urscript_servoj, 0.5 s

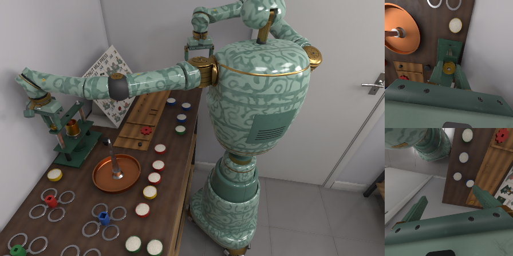R joints 124 -16 -95 81 -91 99 -116, 313 160 314, 0 -1 -100, 0 100 -1, 110. L joints 89 106 -83 38 129 -114 -61, 85 821 220, 2 -3 -100, 52 85 -1, 29. Torso joints 378. Base. Camera -765 526 892, 71 -23 -67, -28 -96 4
servoj([2.1655, -0.2825, -1.6544, 1.4173, -1.5831, 1.7357, -2.0307]) # right
rq_move(0) # right
servoj([1.5528, 1.8482, -1.4417, 0.6716, 2.2597, -1.9928, -1.0613]) # left
rq_move(188) # left
set_torso([0.378])
set_base([0.000, 0.000, 0.0000])

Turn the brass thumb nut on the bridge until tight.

servoj([1.6225, 1.8207, -1.4434, 0.6372, 2.2092, -2.0526, -1.7159]) # left
rq_move(218) # left
set_base([0.000, 0.000, 0.0001])
